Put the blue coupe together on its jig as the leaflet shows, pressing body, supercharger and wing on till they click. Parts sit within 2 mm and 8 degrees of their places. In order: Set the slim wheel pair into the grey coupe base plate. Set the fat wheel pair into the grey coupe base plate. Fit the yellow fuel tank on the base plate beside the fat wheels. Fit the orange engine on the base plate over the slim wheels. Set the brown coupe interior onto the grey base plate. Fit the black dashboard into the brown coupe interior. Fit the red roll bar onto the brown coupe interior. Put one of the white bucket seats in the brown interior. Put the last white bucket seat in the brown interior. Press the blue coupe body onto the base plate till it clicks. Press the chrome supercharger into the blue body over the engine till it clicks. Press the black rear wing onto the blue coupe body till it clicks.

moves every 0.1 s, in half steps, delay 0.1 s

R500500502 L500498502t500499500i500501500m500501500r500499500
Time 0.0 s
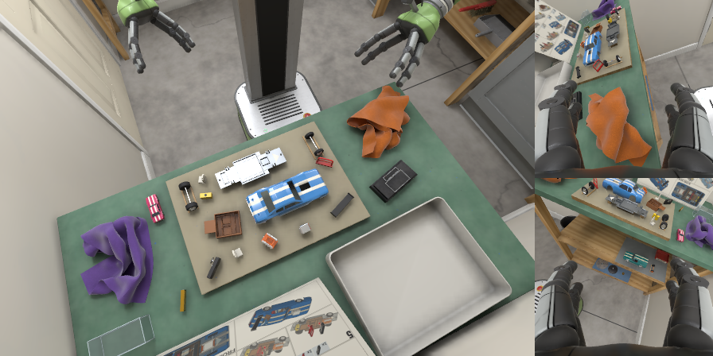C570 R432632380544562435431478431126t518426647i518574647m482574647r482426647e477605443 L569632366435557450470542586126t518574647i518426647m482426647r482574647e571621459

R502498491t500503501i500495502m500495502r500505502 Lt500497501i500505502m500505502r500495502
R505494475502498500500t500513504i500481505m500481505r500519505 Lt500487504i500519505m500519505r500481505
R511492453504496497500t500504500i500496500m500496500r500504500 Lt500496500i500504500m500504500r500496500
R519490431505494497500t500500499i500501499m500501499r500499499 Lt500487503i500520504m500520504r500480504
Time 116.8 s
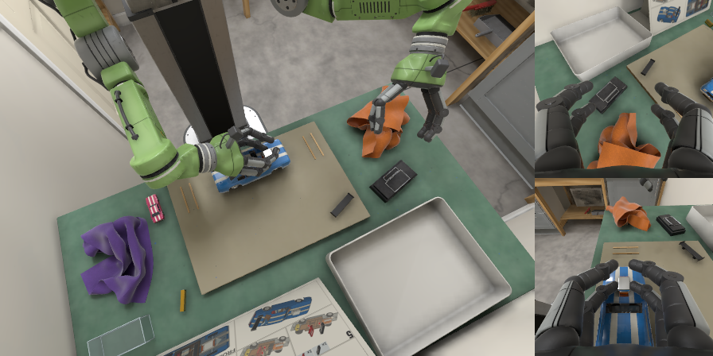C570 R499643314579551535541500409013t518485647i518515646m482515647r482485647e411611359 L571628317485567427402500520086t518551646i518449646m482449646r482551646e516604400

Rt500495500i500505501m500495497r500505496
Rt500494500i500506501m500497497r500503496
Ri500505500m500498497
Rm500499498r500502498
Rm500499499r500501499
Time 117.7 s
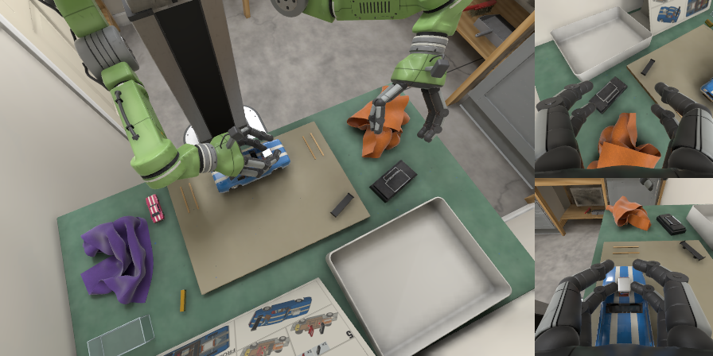C570 R499643314578551535541500409025t518479647i518520646m482517645r482483644e411611359 L571628317485567427402500520086t518551646i518449646m482449646r482551646e515604400

Rm500503501r500498502
Rm500503501r500497501
hold
hold
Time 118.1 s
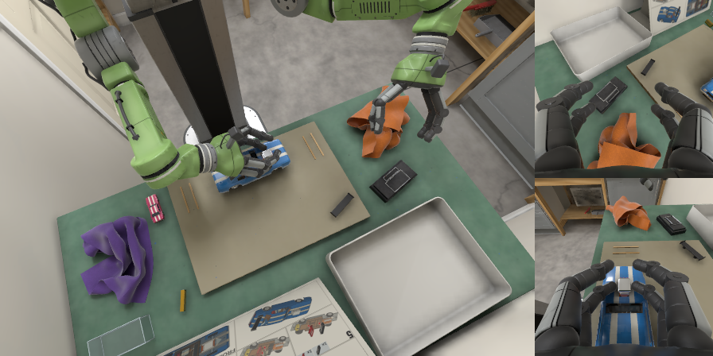C570 R499643314578551535541500409025t518479647i518520646m482520646r482480646e411611359 L571628317485567427402500520086t518551646i518449646m482449646r482551646e515604400

hold
R499484502
R497470503
R487474514
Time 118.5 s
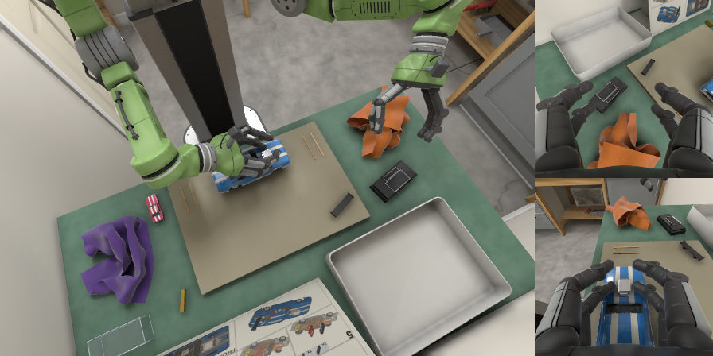C570 R499642314578551535541500409025t518479647i518520646m482520647r482479646e411611359 L571628317485567427402500520086t518551646i518449646m482449646r482551646e515604400

R478486525
R482500521
R492512509
R498514504
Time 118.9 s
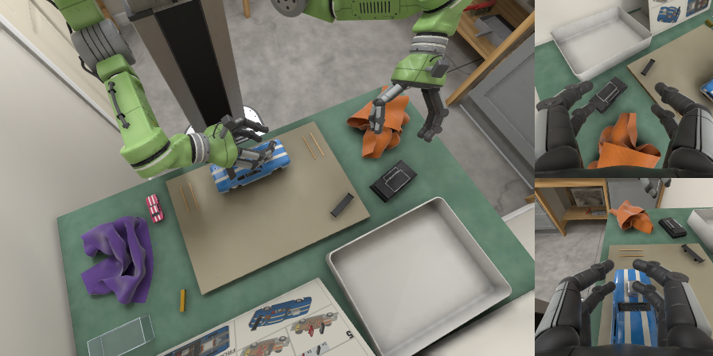C570 R496639317578551535540500409025t518479647i518520646m482520647r482479646e409610363 L571628317485567427402500520086t518551646i518449646m482449646r482551646e515604400

R500514500
R499518502500500500500
R498520504m500502501
R496520505m500503501
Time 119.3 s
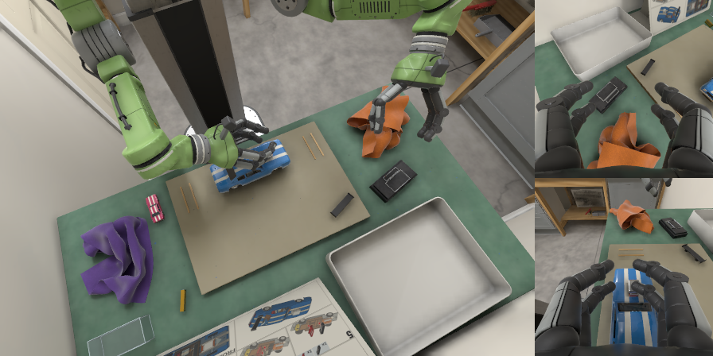C570 R497640317579550534540498409025t518479647i518520646m482518645r482479646e409611363 L571628317485567427402500520086t518551646i518449646m482449646r482551646e516604400

R497518503m500504502
R497510503m500505502
R495500502m500505503
R495492502m500505503
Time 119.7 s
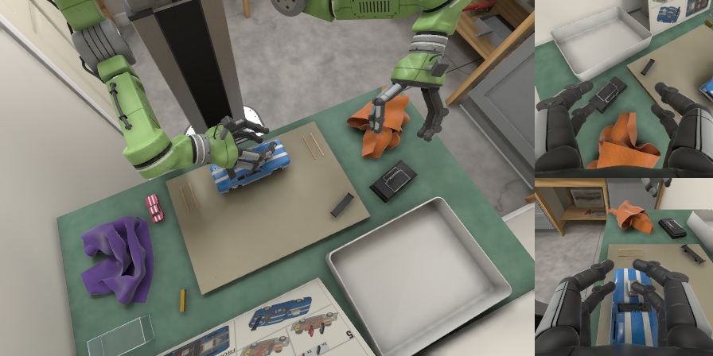C570 R497640317579550534540498409025t518479647i518520646m482519645r482479646e409611363 L571628317485567427402500520086t518551646i518449646m482449646r482551646e516604400

R497484501
R497486501
Rm500499499
Rm500498498
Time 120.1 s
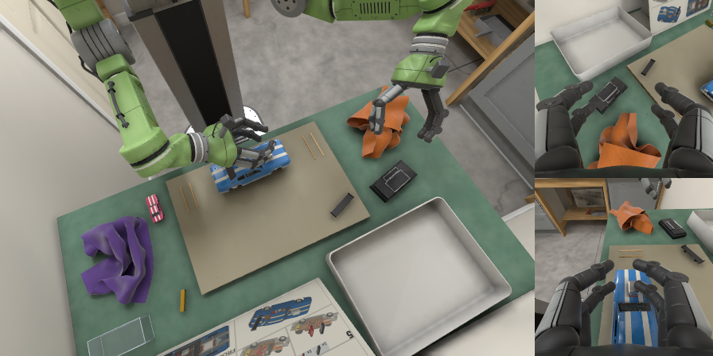C570 R496638317579551535540499409025t518479647i518520646m482523648r482479646e409610363 L572628317485567427402500520086t518551646i518449646m482449646r482551646e516604400

Rm500498499
R498496499 L498498499t500498500i500501500m500501500r500499500
R492486492498502504500 L493500486507494499500i500502500m500502500r500498500
R484478482498506510500 L486502472514484497500t500497500i500503500m500504500r500497500
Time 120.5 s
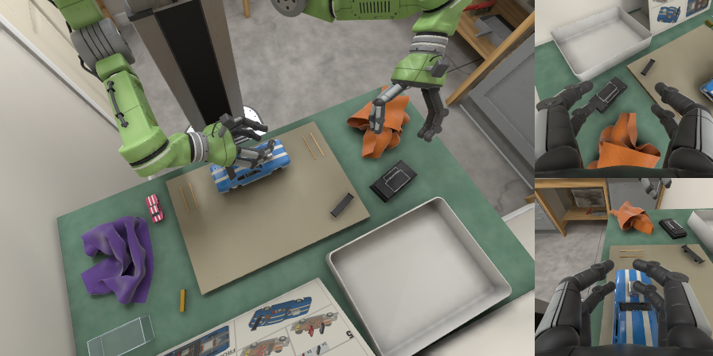C570 R496637317579551534540500408025t518479647i518520646m482521647r482479646e409610362 L571628316486567427402500519085t518550646i518449646m482449646r482551646e515604399

R465480459496514520500 L478508451523472497500t500496500i500507500m500507500r500494500e485502480
R447484436494520528500 L470516433528462497500t500487500i500519499m500519499r500481499e485504463
R437488423495524533500 L461520420526452496500t500500501i500503500m500503500r500497500
R436490420495526533500 L454526419519446497500t500503500i500495500m500495500r500505500
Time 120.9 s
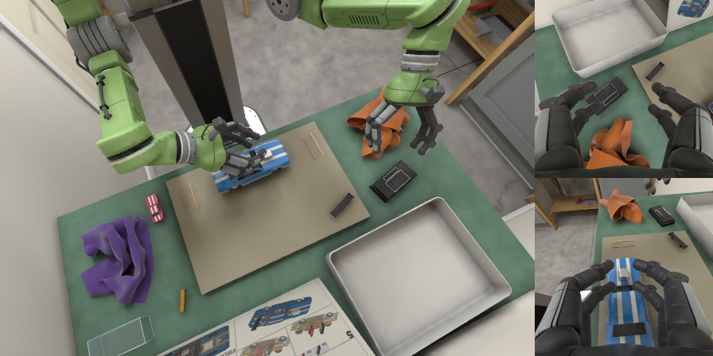C570 R489634308574562526532502405025t518479647i518520646m482521647r482479646e409607360 L568630307499578437400500501070t518544646i518457646m482457646r482543646e513604395

R434490421496528529500 L447526427504444495500t500506500
R430488424496528524500 L441530440491444492500r500505500
R426490429496528520500 L438530451478446486500
R425488431495530515500 L440528463470448483500
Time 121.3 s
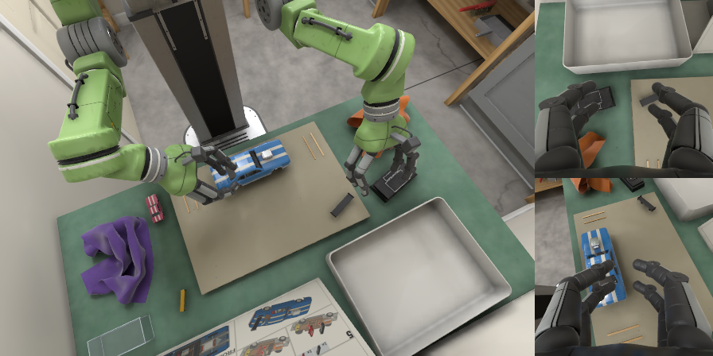C570 R475633290563577510511504401025t518479647i518520646m482521647r482479646e409602355 L558637291525581447408503461078t518547647i518453646m482453646r482547646e506606390

R422490434498532510500 L444526474466456479500
R419490435497532503500 L450522479464466478500
R416492437496532498500 L462522486471476481500
R415492439496532494500 L475518492480486487500
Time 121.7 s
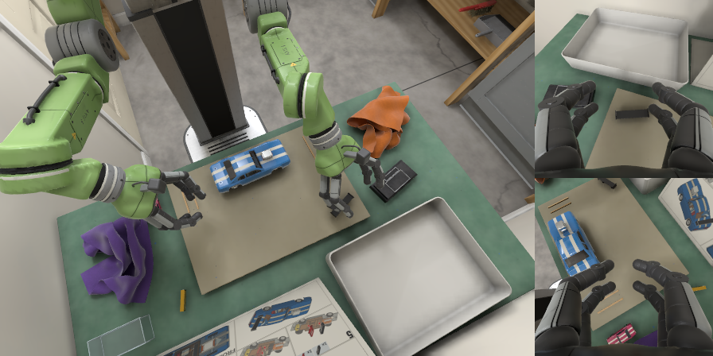C570 R456631273558581493485502401025t518479647i518520646m482521647r482479646e406600350 L546643283556560443428501431078t518547647i518453646m482453646r482547646e496614395

R414492443493532491500 L489510500490494493500
R412492447492532488500e477516497 L497504503e498502504
R414492452489532484500e488512497 Le500502500
R419492456488530482500
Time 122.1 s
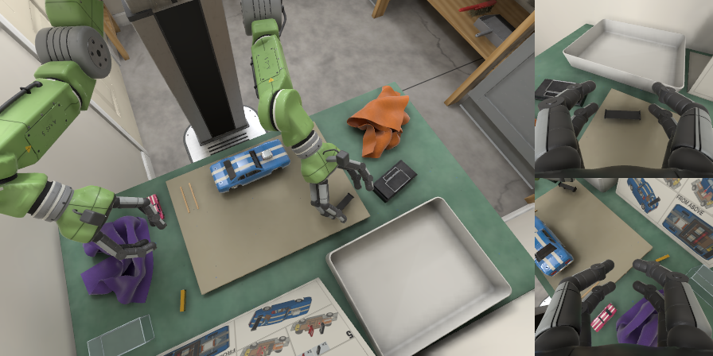C570 R439629261560577479465501406025t518479647i518520646m482521647r482479646e402601349 L544644282561554442431500428078t518547647i518453646m482453646r482547646e496616395

R432494466489524484500
R451496477492518488500
R477496488496510494500
R494498498
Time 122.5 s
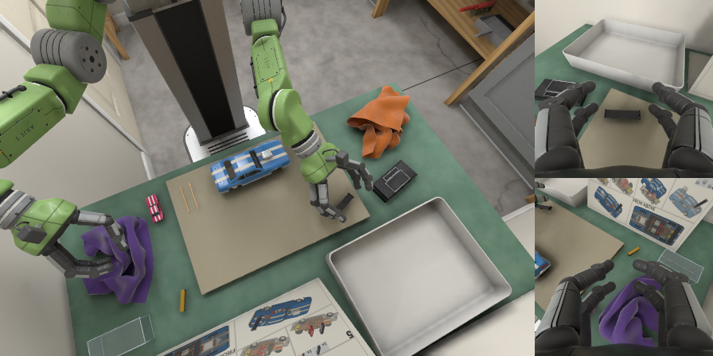C570 R424628253564567463449500414025t518479647i518520646m482521647r482479646e399603350 L544644282561554442431500428078t518547647i518453646m482453646r482547646e496616395

hold
hold
hold
hold
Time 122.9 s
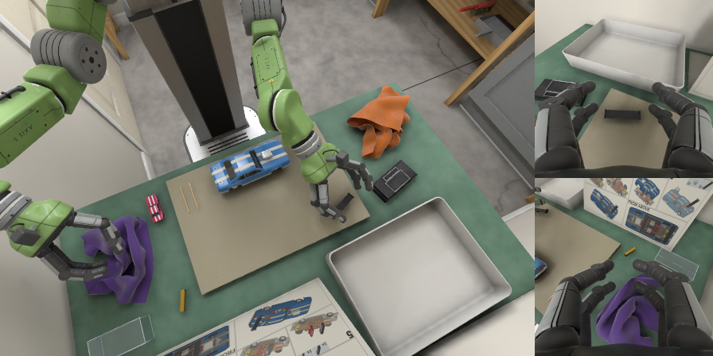C570 R424628252564567461448500415025t518479647i518520646m482521647r482479646e398603350 L544644282561554442431500428078t518547647i518453646m482453646r482547646e496616395

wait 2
R503498503 L503500503
hold
L503498503
R501498503
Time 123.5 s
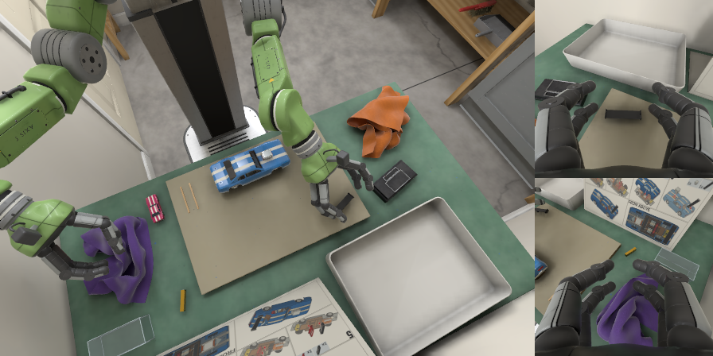C570 R424628252564567461448500415025t518479647i518520646m482521647r482479646e399603350 L545645283561554442431500428078t518547647i518453646m482453646r482547646e496616395

hold
L499502502
L501518503498502499500
L502534501498504499500
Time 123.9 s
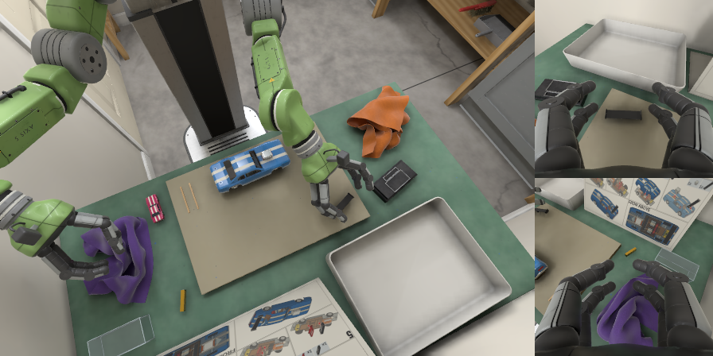C570 R424628252564567461448500415025t518479647i518520646m482521647r482479646e399603350 L545645283561554442431500428078t518547647i518453646m482453646r482547646e496616395

L502542501
L501538503
L500524504
hold
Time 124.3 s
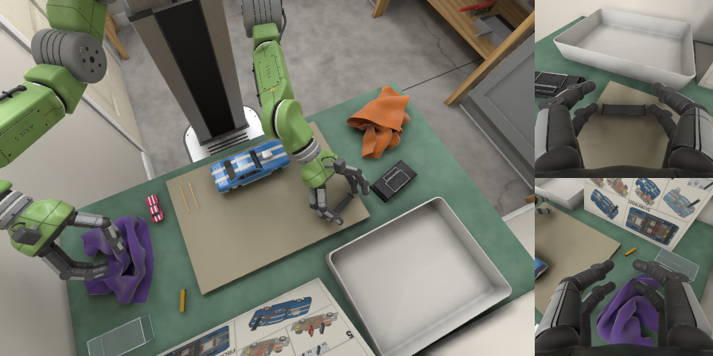C570 R424628252564567461448500415025t518479647i518520646m482521647r482479646e399603350 L545654283560554441430500429078t518547647i518453646m482453646r482547646e496618396

hold
Lt500497500i500504500m500504500r500497500
Lt500495500i500506500m500506500r500495500
Lt500495500r500495500
Lt500495500i500506500m500505500r500495500
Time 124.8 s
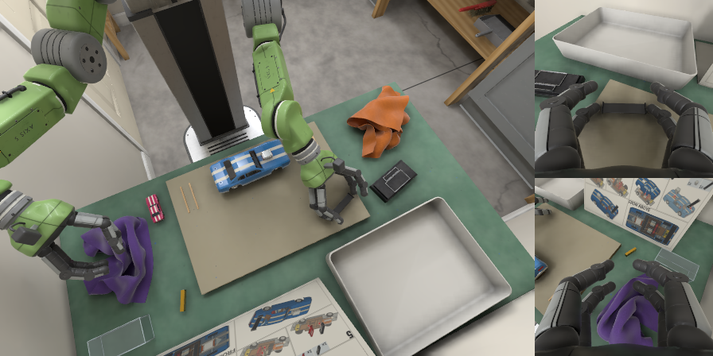C570 R424628252564567461448500415025t518479647i518520646m482521647r482479646e399603350 L545654283560553441430500429071t518544647i518457646m482457646r482544646e496618396

Lt500499500i500501500m500501500r500499500
Lt500490499i500515499m500516499r500484499
Lt500478496i500532493m500533493r500467493
Lt500471492i500541486m500544486r500456486
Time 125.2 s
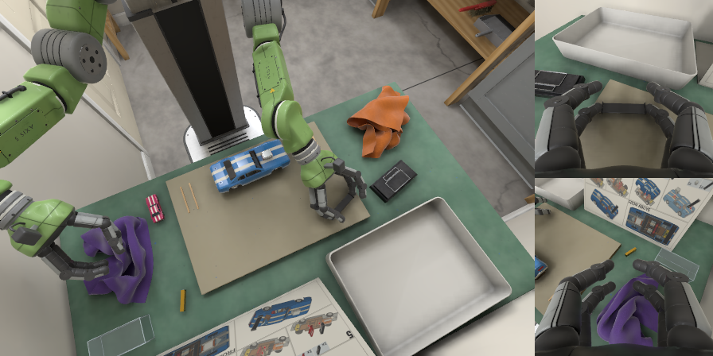C570 R424628252564567461448500415025t518479647i518520646m482521647r482479646e399603350 L545654283560553441430500429042t518531646i518473645m482461646r482540647e496618396

Lt500508501i500489502m500501500r500498500
Lr500498500
Lt500519504
Lm500503500r500496500
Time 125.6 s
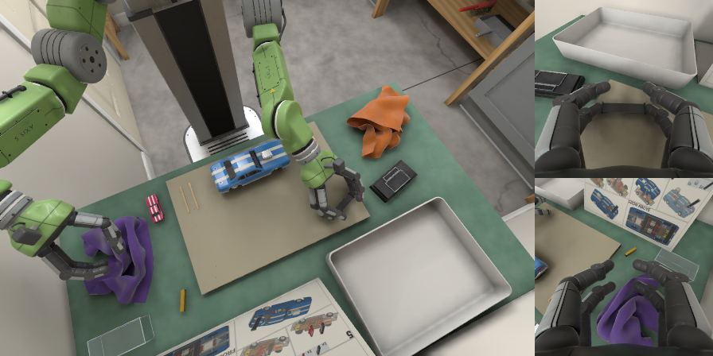C570 R424628252564567461448500415025t518479647i518520646m482521647r482479646e399603350 L545654283560553441430500429051t518536646i518468646m482459647r482541647e496618396

Lm500504500
L499496502r500495500
L497482503502504501500m500505500
L489466504506508502500r500494500
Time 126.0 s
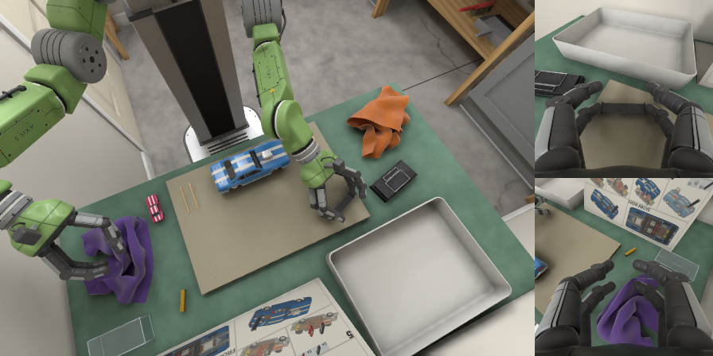C570 R424628252564567461448500415025t518479647i518520646m482521647r482479646e399603350 L545653283560554440429500429060t518538647i518462647m482459647r482541647e496618396

L465464511517522505500m500506500r500494499
L441468516529540508500m500507500
L429470519535550509500r500493499
L424470519535554511500m500508500
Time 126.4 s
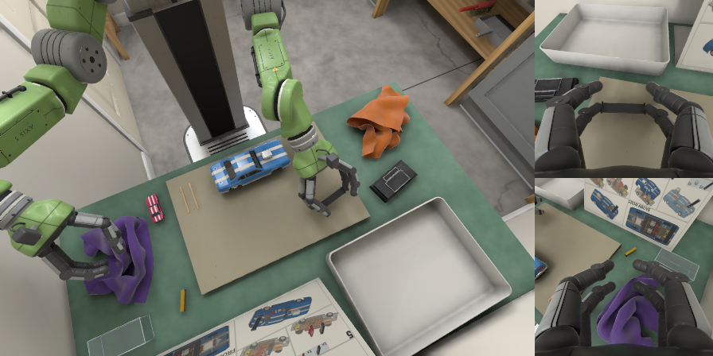C570 R424628252564567461448500415025t518479647i518520646m482521647r482479646e399603350 L535646285545565439416506446060t518538647i518462647m482459647r482540647e495615399

L421472520530558511500
L422474519525560513500m500508499
L422474519522562514500m500509499r500492499
L422472519518564514500
